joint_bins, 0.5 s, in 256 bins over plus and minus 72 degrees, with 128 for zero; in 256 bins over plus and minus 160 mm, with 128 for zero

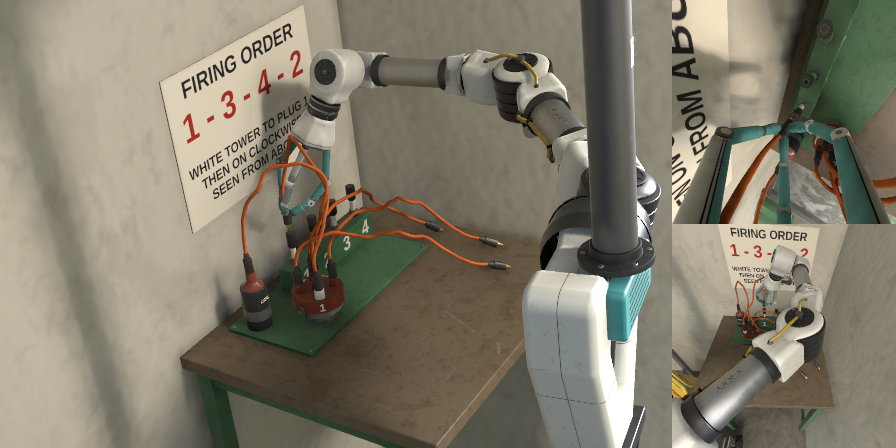R joints 104 59 -108 54 -62 68 11, 718 -460 186, 36 25 -90, -88 40 -25, 11, tips 0 -12 199, 11 7 200, -10 6 199. Torso joints 357. Base. Camera -255 1058 1125, 44 -76 -48, -89 -43 -13

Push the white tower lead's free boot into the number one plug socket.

127 128 128 129 128 127 128 0 128 128 128 128 128 128 128 128 128 128 128 128 128
